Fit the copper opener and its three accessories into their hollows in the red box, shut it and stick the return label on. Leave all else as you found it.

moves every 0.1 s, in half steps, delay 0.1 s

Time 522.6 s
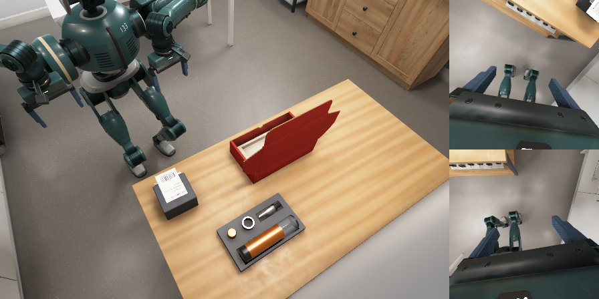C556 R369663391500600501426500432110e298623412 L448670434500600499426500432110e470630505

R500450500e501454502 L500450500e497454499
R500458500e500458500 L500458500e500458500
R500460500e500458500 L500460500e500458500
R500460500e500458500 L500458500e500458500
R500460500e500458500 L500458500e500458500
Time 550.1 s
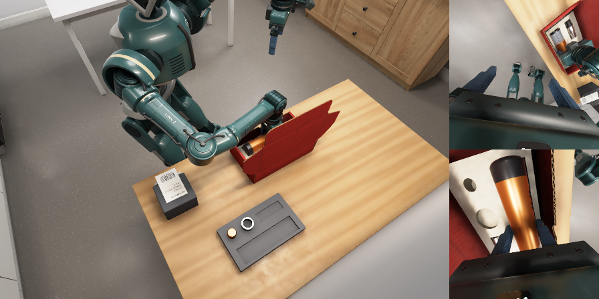C556 R538725409500600500448500585048e478672362 L541651461500600499466500406110e525611533

hold
hold
R500502500500502500510
R500502500500502500509
hold
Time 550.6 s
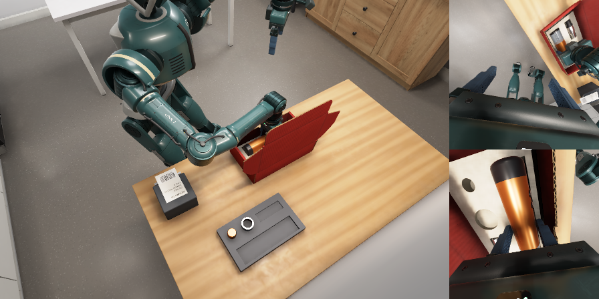C556 R538725409500600500448500586057e478672362 L540651461500600499466500406110e525611533

hold
R497490499500496500500
R496470498500490500500
R485452483498480501500
R464444461496464500500
R442444439493454500500
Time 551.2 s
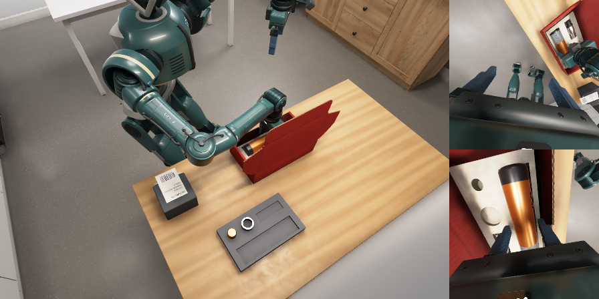C556 R535718407500600499439501579057e476667358 L541651461500600499466500406110e525611534

R425448424493452500500
R415452418494452501500
R409456417494450501500
R408460418494448501500
R409462417492450502500
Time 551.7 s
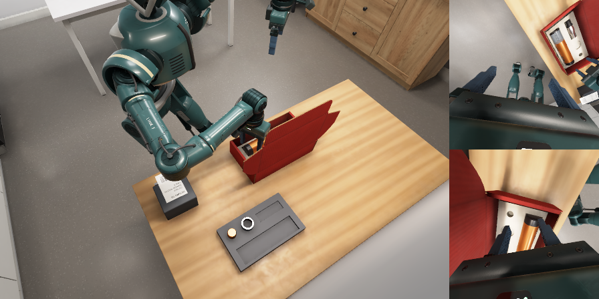C556 R516707389502600494413505549057e458661343 L540651461500600499466500406110e525611534

R416468413492450502500
R424474406492450502500
R436480399491448501500
R454490394491450501500
R480500390492450502500
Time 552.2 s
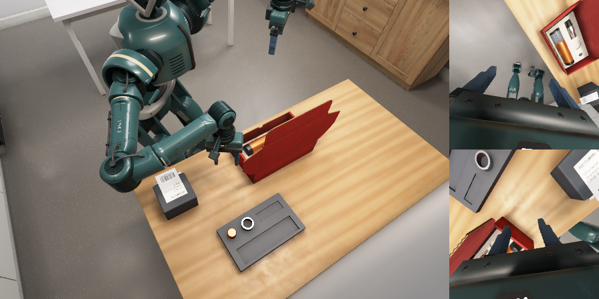C556 R494698362506599488400506498057e422654333 L540651461500600499466500406110e525611534

R510512390492450502500
R539524394492448502500
R563534400492448502500
R579542414491450501500
R585548432493450500500e565512503
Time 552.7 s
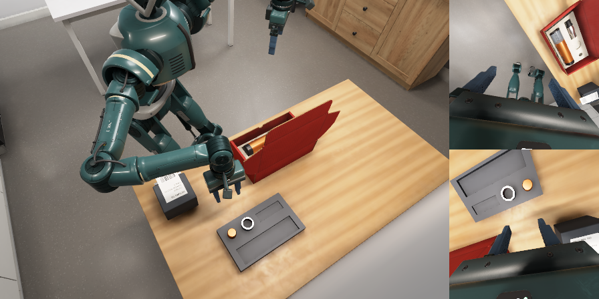C556 R500703336510599487410504457057e420655334 L540651461501600499466500406110e525611534

R571550452493454500500
R546548472493462500500
R522540489495476499500
R509522499
R504510502
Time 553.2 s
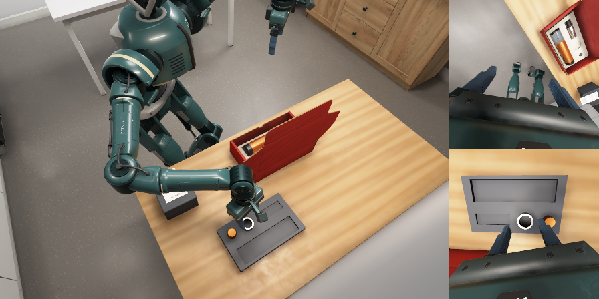C556 R515715325515598486431500428057e431659334 L540651461500600499466500406110e525611533

R502504503500498500500
hold
hold
R497510499500502500497
R497524499
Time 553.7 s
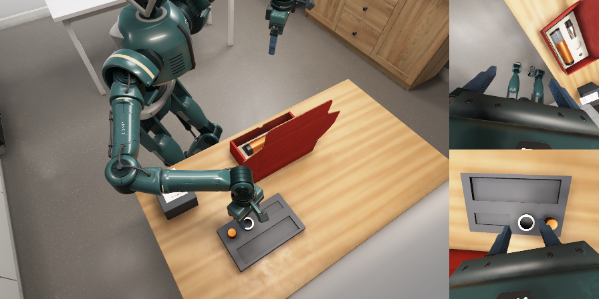C556 R516716325515598486432500427057e431659334 L540651461500600499466500406110e525611533

R496534498500500500500
R497536499
R497534499
R500530500
R500518500
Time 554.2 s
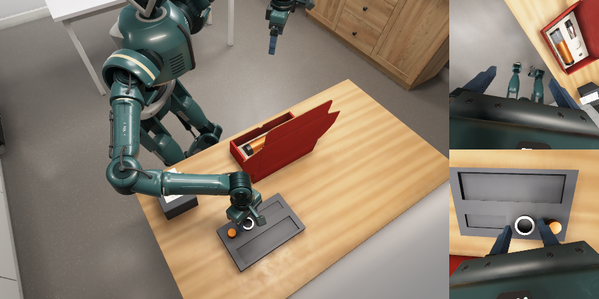C556 R515724325515598486432500427054e431661335 L540651461500600499466500406110e525611533

R500506500
hold
hold
R500500500500500500478
hold
hold
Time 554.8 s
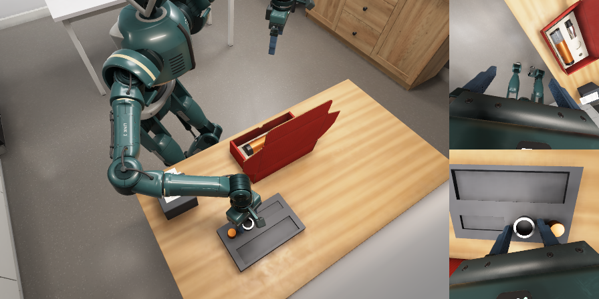C556 R515726325515598486431500427047e432662335 L540651461500600499466500406110e525611533

hold
hold
hold
R497486502
R494460506500502500500
R473440521500504500500
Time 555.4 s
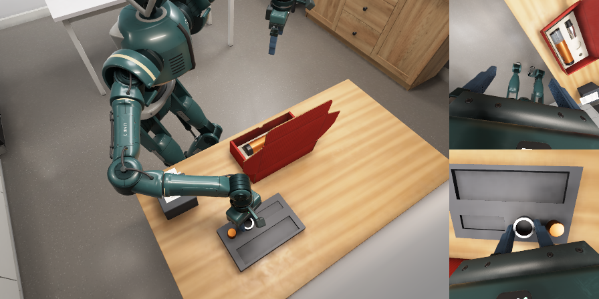C556 R514724325515598486431500427041e430661335 L541651461500600499466500406110e525611533

R444436546500504500500
R421438567500506500500
R416442584500506500500
R433448597501506502500
R465454611501508502500
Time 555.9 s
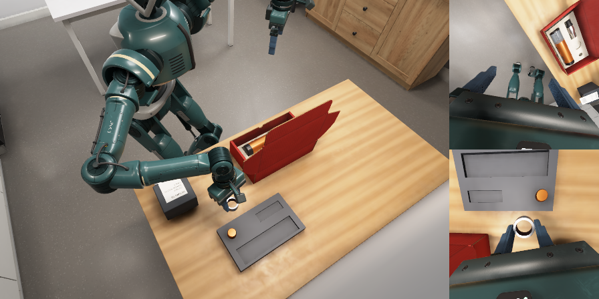C556 R497708341516598484428500431041e415655334 L540651461500600499466500406110e525611533

R504464617503510501500
R541476618503512501500e600508499
R572488611503512501500
R589494603501510502500
R599504592501510502500
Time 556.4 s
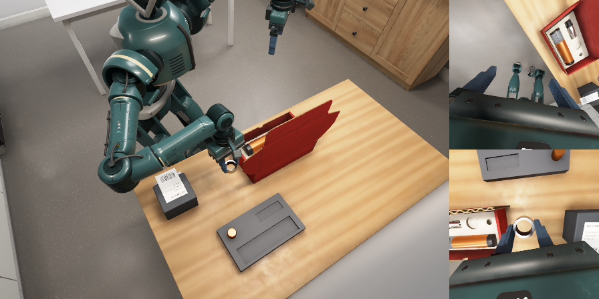C556 R505701370513598484422500438041e441657336 L540651461500600500466500406110e525612533

R606516581502510499500
R609534567501508497500
R610552553501508497500
R594568534500508500500
R566576520502506499500
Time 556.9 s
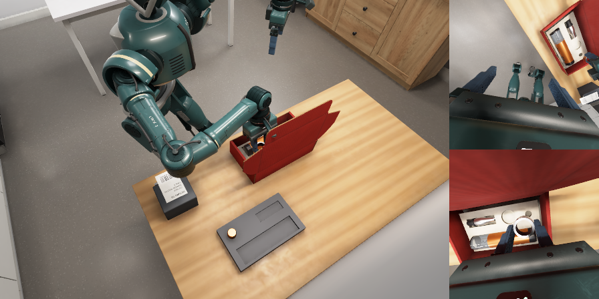C556 R533709389511598483416500445041e471663352 L540651461501600499466500406110e525612533

R537566508501504497500
R514538501
hold
hold
hold
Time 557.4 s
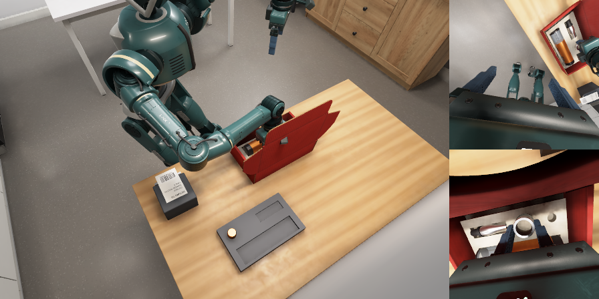C556 R540720391511598482415500447041e473667355 L540651461500600499466500406110e525612533

hold
R500504500
R499508498
R499510498498500501500
R499510498
R500510500
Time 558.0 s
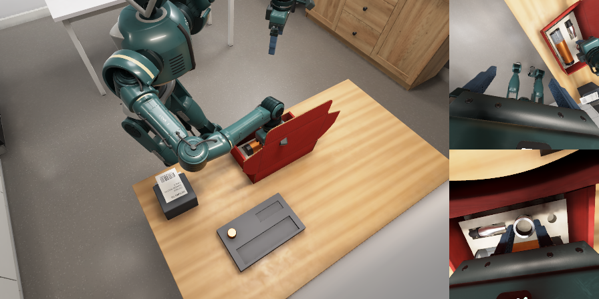C556 R540721390511598482415500447041e473667355 L540651461500600499466500406110e525612533

R500510500
R500510500
R500510500
R500510500
R500508500
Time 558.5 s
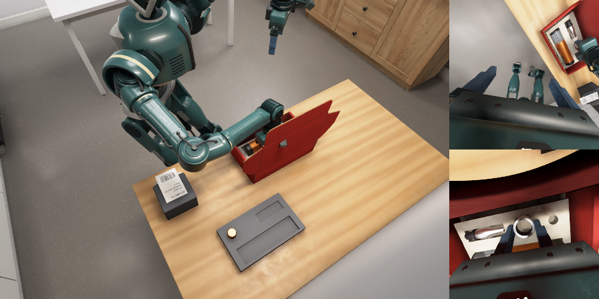C556 R540724390511598482415500447041e473668355 L540651461500600499466500406110e525612533

R500506500
hold
hold
R500502500500500500511
hold
hold
